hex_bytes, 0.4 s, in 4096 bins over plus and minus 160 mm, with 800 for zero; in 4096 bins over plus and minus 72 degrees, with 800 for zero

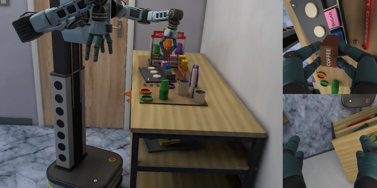R -152 311 1140, 0 100 0, 35 0 94, 112, tips 19 -66 131, 19 66 131, -19 66 131, -19 -66 131. L 182 436 1772, -16 99 0, 98 15 -14, 28, tips 19 22 131, 19 -22 131, -19 -22 131, -19 22 131. Base. Camera 619, 2 39 92, 100 -6 0

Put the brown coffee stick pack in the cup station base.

7FD7F88048008008000008008008008008008008008008008008008005BA93292E8257DE690E18800800800800800800800800800800800800800800800
